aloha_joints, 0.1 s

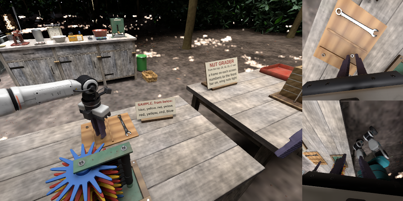R joints 115 52 -103 93 -45 91 100, 415 -191 263, -25 43 -87, -86 -51 0, 50. L joints 82 60 -92 81 -92 81 15, 502 416 40, 0 0 -100, -9 -100 0, 21. Torso joints 325. Base. Camera 153 31 534, 78 29 -55, 35 -94 0
[1.438, 1.056, -1.603, 1.411, -1.612, 1.418, 0.266, 0.16, 1.999, 0.914, -1.794, 1.617, -0.794, 1.591, 1.752, 0.39, 0.325, 0.000, 0.000, 0.000]

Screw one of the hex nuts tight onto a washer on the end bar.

[1.408, 1.049, -1.609, 1.399, -1.623, 1.381, 0.264, 0.16, 1.999, 0.914, -1.794, 1.617, -0.794, 1.591, 1.752, 0.39, 0.325, 0.000, 0.000, 0.000]
